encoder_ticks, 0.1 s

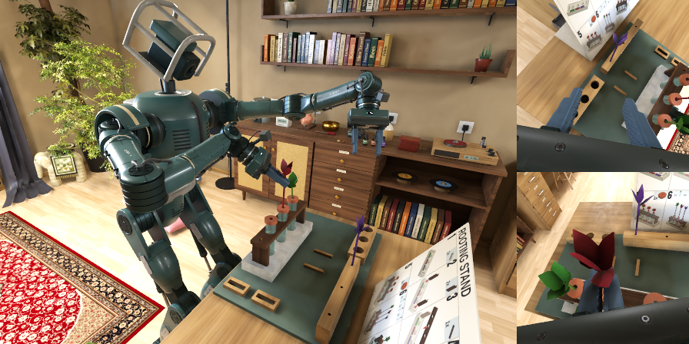R joints 84 30 -83 126 -143 80 75, 474 -4 248, 75 30 -59, 38 -93 0, 4. L joints 95 21 -61 42 -87 90 -43, 659 150 339, 22 -50 -84, -91 -40 0, 54. Torso joints 370. Base. Camera 805 -710 616, -47 79 -40, 85 52 2
3009,2389,1100,3479,419,2961,2902,4,3125,2284,1355,2527,1061,3072,1560,54,370,0,0,2048

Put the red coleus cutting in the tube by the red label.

2966,2391,1069,3477,356,2943,2916,6,3127,2284,1355,2527,1061,3073,1561,54,371,0,0,2048
